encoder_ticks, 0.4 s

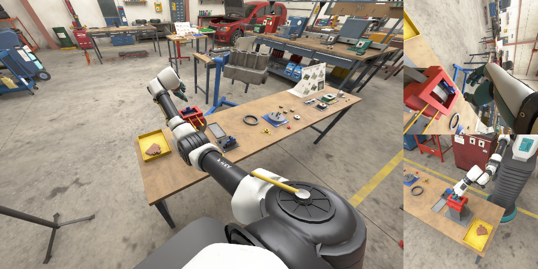R joints 60 3 56 -28 -77 -14, 682 -367 350, -6 -58 -81, 100 -6 -3, 22, tips 15 28 124, 23 65 125, 6 65 125, -10 40 66, -21 39 60. Torso joints 403. Base. Head -35 44. Camera 67 -47 748, 57 -41 -71, -58 -81 1
2733,2081,2681,1732,1175,1884,22,15,28,124,23,65,125,6,65,125,-10,40,66,-21,39,60,403,0,0,2048,1645,2553

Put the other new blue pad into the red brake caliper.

2733,2082,2681,1733,1176,1884,22,15,28,124,23,65,125,6,65,125,-10,40,66,-21,39,60,403,-15,-36,2083,1645,2552
